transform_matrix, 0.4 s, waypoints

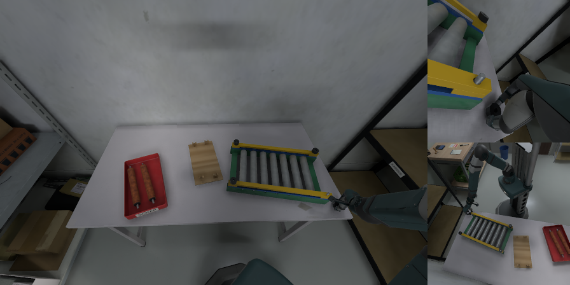R 576 70 19, 0 0 -100, 99 10 0, 12, tips 15 26 124, 15 63 125, 7 44 69. Base. Head 48 49. Camera -8 231 742, 44 49 -75, 74 -67 0
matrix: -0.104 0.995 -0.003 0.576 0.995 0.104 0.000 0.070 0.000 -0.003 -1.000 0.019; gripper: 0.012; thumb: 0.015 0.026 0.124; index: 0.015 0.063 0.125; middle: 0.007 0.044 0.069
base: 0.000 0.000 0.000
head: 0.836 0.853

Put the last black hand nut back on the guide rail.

matrix: -0.104 0.995 -0.003 0.576 0.995 0.104 0.000 0.070 0.000 -0.003 -1.000 0.033; gripper: 0.000; thumb: 0.017 0.045 0.118; index: 0.018 0.044 0.118; middle: 0.007 0.044 0.065
